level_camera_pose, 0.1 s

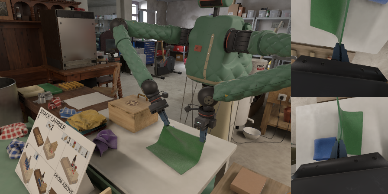R 123 480 915, 45 80 -39, -59 -6 -80, 3. L 274 484 772, 2 100 3, 69 -3 72, 3. Camera 616, 1 35 94, 100 -2 0
R531620479545580461441494420003 L569621443502600503569497572003

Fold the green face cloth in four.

R527622477546583468445497416000 L563623439510599509573487567004
